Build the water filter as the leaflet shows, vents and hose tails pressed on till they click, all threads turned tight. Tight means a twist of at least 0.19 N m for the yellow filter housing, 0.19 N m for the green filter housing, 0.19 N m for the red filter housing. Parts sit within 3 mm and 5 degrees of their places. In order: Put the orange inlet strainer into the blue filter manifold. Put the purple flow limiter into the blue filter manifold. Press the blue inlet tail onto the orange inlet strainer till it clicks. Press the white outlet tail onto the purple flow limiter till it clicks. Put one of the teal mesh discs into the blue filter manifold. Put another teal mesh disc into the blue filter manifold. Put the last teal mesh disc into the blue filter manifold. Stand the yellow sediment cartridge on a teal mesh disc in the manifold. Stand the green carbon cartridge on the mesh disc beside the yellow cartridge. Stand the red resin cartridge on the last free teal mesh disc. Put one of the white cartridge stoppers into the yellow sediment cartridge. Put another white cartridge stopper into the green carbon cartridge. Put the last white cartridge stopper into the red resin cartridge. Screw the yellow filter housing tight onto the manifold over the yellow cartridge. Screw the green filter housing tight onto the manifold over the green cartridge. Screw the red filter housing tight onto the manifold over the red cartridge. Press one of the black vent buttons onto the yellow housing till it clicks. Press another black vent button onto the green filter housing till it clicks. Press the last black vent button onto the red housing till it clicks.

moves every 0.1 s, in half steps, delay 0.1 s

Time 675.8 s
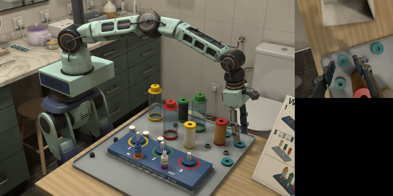C528 R583684526516598488438500421056e502596583

R500504500
hold
hold
hold
R500512500
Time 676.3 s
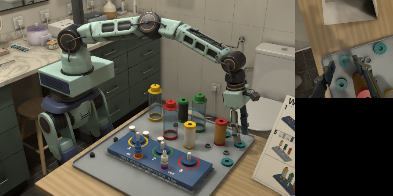C528 R584685526516598488439500421056e502597583

R500524500
R500528500
R501522499
R501518499
R500516500
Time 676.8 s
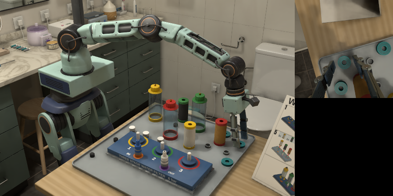C528 R584691526516598488438500421056e502600583

R500510500
hold
R500500500
R500500500500500500480
hold
hold
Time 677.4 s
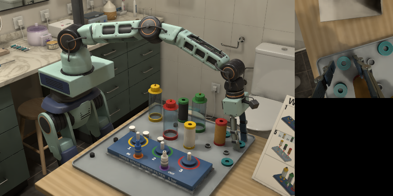C528 R584692526516598488438500421056e502601582

hold
hold
hold
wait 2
R499480501
R499454501
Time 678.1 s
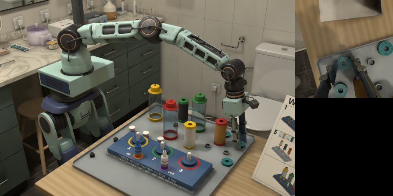C528 R584692526516598488438500421040e502601582

R499428501
R494416497
R489408494500500500500
R479408490
R452428482
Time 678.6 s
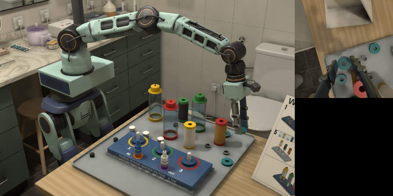C528 R582673526516598488439500421040e500590584

R426458474e474426519
R410478470
R404488472
R403494477
R401494481
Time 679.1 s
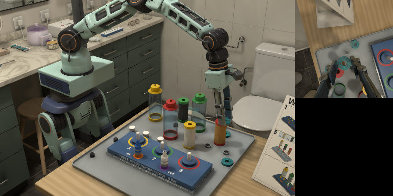C528 R563662519517598488439501421040e492569588

R397494485
R398494489
R397494493e457450510
R400494499
R399496505
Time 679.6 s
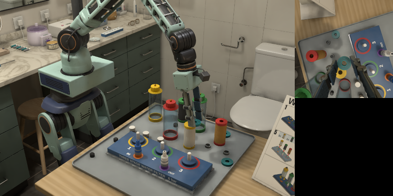C528 R533660515517598488439501421040e477551590

R398498509
R402500513
R403502518
R402508522
R405512525
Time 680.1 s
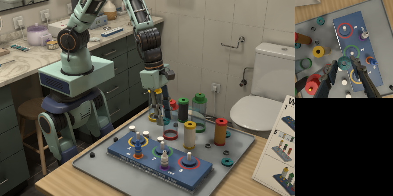C528 R509660518517598488439501421040e464541591

R416520525
R434526521e477490502
R459530515
R477528508
R490520504
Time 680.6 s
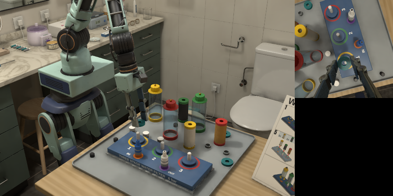C528 R488666524517598488439501421040e455536591

R497510503
R500502500
hold
hold
hold
hold
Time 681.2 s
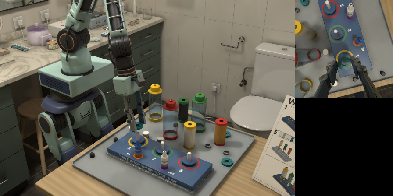C528 R487668524516598488439501421040e455537591

R500512500
R503524500
R501526499
R500520500
R499516501
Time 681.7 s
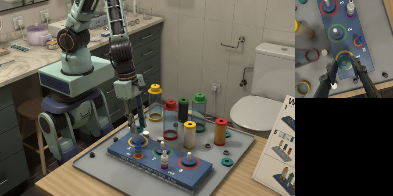C528 R488672524516598488439500421040e457538588

R501514501
R500520500
R499524499
R500524500
R500522500
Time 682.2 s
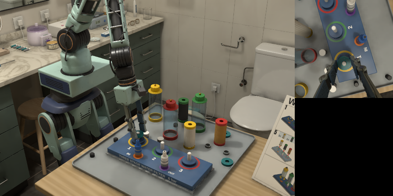C528 R488678524517598488439501421040e459540585

R499518501
R500510500
R500506500
hold
hold
